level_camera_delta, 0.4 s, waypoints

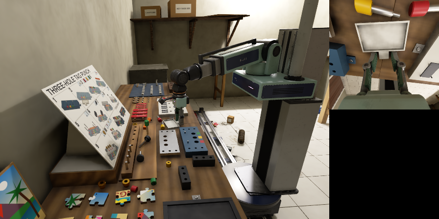R 63 425 893, 0 100 0, -27 0 96, 36. Base. Camera 443, -1 37 93, 100 3 0

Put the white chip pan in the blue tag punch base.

R500501500500500500482 B500500500
